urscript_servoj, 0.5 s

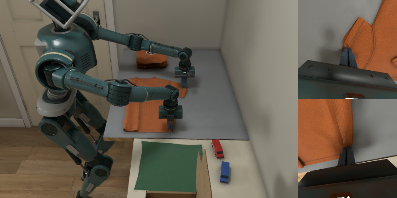R joints 93 30 -119 79 -83 63 -42, 531 -183 815, 2 -1 -100, 100 0 2, 3. L joints 66 12 -59 44 56 -89 -64, 616 163 819, 2 0 -100, -100 0 -2, 2. Torso joints 375. Base. Camera 486 -1235 1799, -4 79 -61, 100 4 -2
servoj([1.6177, 0.5149, -2.0744, 1.3797, -1.4493, 1.0981, -0.7377]) # right
rq_move(248) # right
servoj([1.1596, 0.2136, -1.0231, 0.7750, 0.9687, -1.5581, -1.1229]) # left
rq_move(250) # left
set_torso([0.375])
set_base([0.000, 0.000, 0.0000])

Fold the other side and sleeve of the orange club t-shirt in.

servoj([1.6629, 0.5640, -2.0965, 1.5057, -1.5353, 1.0501, -0.6349]) # right
rq_move(255) # right
servoj([1.1210, 0.3496, -0.9966, 1.1258, 0.9591, -1.6478, -0.9685]) # left
rq_move(248) # left
